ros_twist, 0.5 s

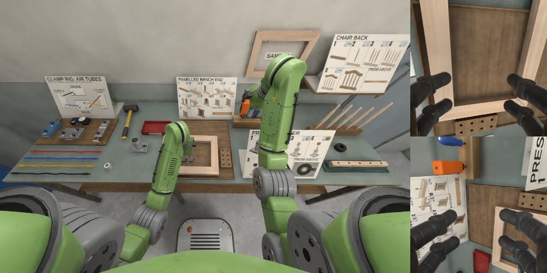R 565 -190 374, 47 6 -88, -88 -1 -47, 49, tips 19 -33 147, 18 33 147, -18 33 147, -18 -33 147. L 464 82 154, 24 -7 -97, 97 0 24, 66, tips 19 41 146, 18 -41 146, -18 -41 147, -18 41 147. Base. Head 0 54. Camera 107 0 790, 59 0 -81, 0 -100 0

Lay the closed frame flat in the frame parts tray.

right_twist: {linear: {x: 0.000, y: 0.000, z: 0.000}, angular: {x: 0.00, y: 0.00, z: 0.00}}
right_gripper: {position: 0.050}
right_thumb: {thumb_x: 0.000, thumb_y: 0.000, thumb_z: 0.000}
right_index: {index_x: 0.000, index_y: 0.000, index_z: 0.000}
right_middle: {middle_x: 0.000, middle_y: 0.000, middle_z: 0.000}
right_ring: {ring_x: 0.000, ring_y: 0.000, ring_z: 0.000}
left_twist: {linear: {x: -0.065, y: -0.008, z: 0.028}, angular: {x: 0.00, y: -0.08, z: -0.01}}
left_gripper: {position: 0.066}
left_thumb: {thumb_x: 0.000, thumb_y: 0.000, thumb_z: 0.000}
left_index: {index_x: 0.000, index_y: 0.000, index_z: 0.000}
left_middle: {middle_x: 0.000, middle_y: 0.000, middle_z: 0.000}
left_ring: {ring_x: 0.000, ring_y: 0.000, ring_z: 0.000}
cmd_vel: {linear: {x: 0.000, y: 0.000}, angular: {z: 0.000}}
head: {pan: 0.00, tilt: 0.00}
